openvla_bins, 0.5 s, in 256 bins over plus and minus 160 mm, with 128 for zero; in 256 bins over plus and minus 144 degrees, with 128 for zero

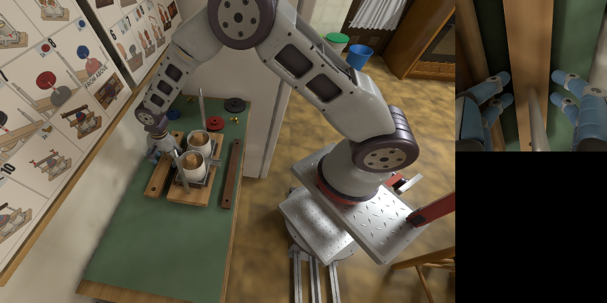R -240 29 804, -8 60 80, -98 -18 4, 58, tips 19 -37 147, 18 37 147, -18 37 147, -18 -36 147. Base. Camera 688, 0 -61 -79

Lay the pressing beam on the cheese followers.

128 129 129 128 128 128 108 128 131 128 128 125 128 128 125 128 128 132 128 128 128 128
